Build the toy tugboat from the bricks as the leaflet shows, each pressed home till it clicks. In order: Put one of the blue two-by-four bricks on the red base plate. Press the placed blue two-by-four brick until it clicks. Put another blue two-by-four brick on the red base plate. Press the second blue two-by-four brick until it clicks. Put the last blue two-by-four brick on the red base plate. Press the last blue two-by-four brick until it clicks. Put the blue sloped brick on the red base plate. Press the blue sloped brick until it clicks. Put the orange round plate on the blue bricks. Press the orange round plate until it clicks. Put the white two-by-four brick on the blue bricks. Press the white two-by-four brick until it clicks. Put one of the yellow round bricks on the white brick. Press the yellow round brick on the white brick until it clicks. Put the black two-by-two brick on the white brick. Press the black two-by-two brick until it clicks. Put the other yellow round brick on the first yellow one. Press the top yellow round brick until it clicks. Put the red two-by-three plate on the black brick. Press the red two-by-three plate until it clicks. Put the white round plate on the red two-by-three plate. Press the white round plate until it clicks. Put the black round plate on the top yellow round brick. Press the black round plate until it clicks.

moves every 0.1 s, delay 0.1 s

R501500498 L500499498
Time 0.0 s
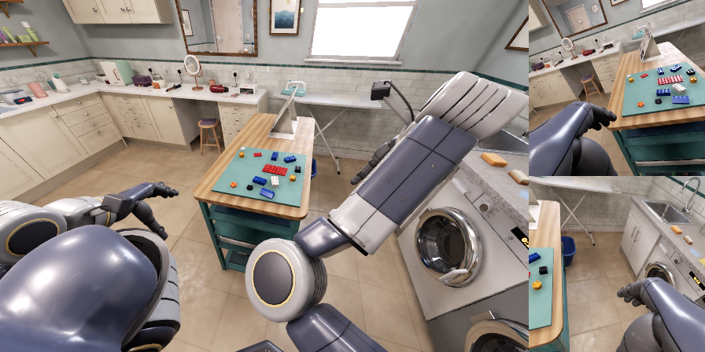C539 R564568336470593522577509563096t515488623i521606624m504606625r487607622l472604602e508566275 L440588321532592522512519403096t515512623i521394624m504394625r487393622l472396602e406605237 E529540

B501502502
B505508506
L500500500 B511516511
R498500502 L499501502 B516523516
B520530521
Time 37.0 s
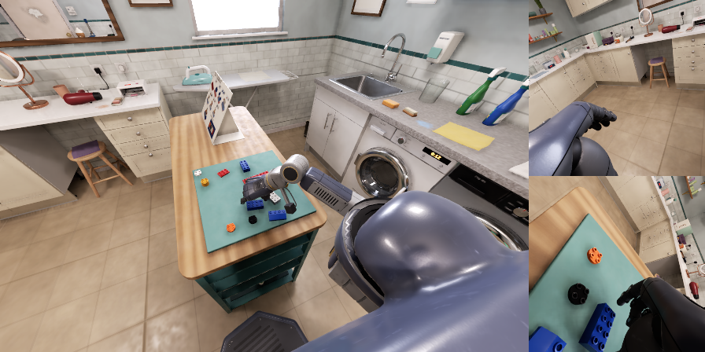C545 R491634351494593535402500483051t515502625i515593626m506543574r491540566l479539560e584606306 L391586220495592539592519466096t515512623i521394624m504394625r487393622l472396602e449603150 E467545

R500501499t500499500i500501500
R500506499t500504500i500496500
R500511499500500501500i500496500
R500511499
R501509499t500504500i500496500
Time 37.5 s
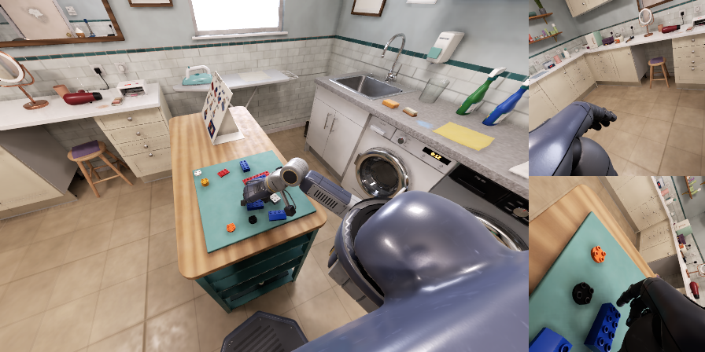C545 R491638351493593535402499483046t515505625i515589626m506543574r491540566l479539560e583609304 L391586220495592539592519466096t515512623i521394624m504394625r487393622l472396602e449603150 E467545

R501505499
Rt500504500i500496500
Rt500503500i500496500
Rt500503500i500496500
Rt500499500i499500500
R500497500t500509500i500491500m501500499r499500499l500500499
R500486500t501520498i502481498m501500497r500500497l500500497
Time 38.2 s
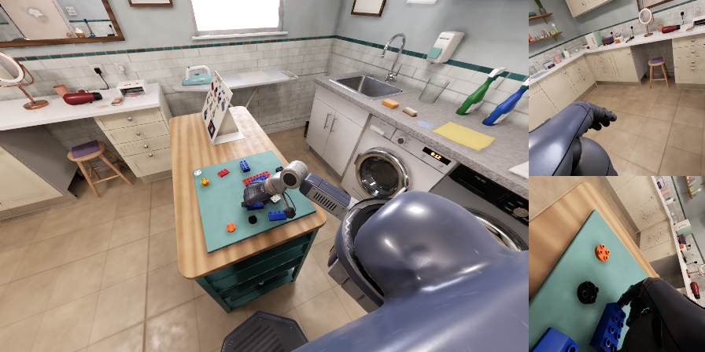C545 R491639351493593535402499483041t515508625i515585626m506543574r491540566l479539560e583609303 L391586220495592539592519466096t515512623i521394624m504394625r487393622l472396602e449603150 E467545

R501476499t501527496i502475496l501500497e503487512
R500483498m500500497r500500497
R500494499t501527495i502474495m500500497r500500497l501501497
Rm500500497
Ri503473495m500500497r500500497
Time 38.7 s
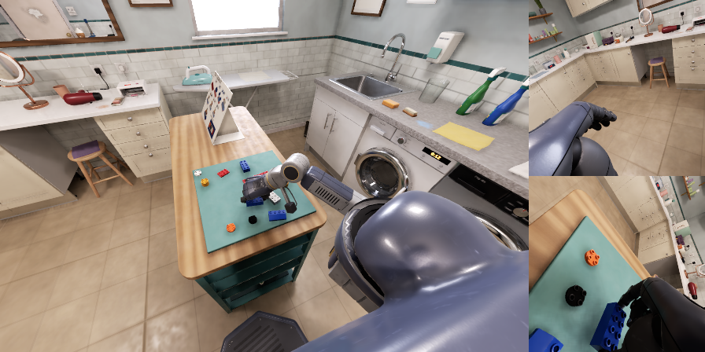C545 R491632351493593535402499483038t515511625i515583625m507543570r490540562l479539556e584606307 L391586220495592539592519466096t515512623i521394624m504394625r487393622l472396602e449603150 E467545

R501499502m500500497r500500497l500500498
R501497513500499500500
R501494526500496500500t502527496m500500497r500501498l500500498
R501489537500492500500
R501484545500490499500
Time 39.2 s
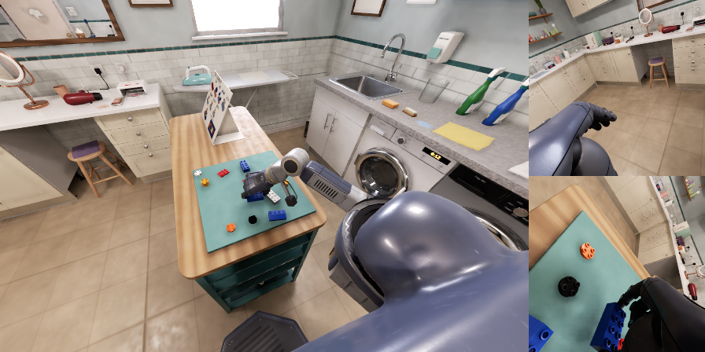C545 R491631358492593535402499480038t515511624i515583625m507543565r491540558l479540553e583603311 L391586220495592539592519466096t515512623i521394624m504394625r487393622l472396602e449603151 E467545

R501483549501489500500m500501498r499501499l500501499
R501487550501488500500
R501500546500488500500e477481528
R501513539500489500500i502474496m500501500r500501499l500501499
R502521524501493500500
